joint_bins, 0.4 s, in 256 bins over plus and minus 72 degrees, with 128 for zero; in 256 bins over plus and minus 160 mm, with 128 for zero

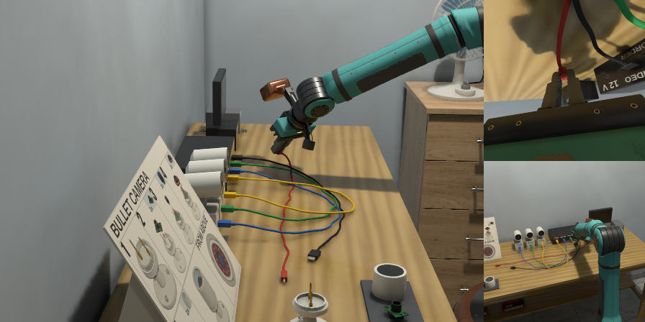R joints -15 8 110 -45 40 74, 799 91 52, 57 -32 -76, 49 87 0, 11. Base. Camera 117 1820 617, 40 -86 -31, -91 -42 1

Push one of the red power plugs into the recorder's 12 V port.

133 126 130 149 110 84 0 128 128 128
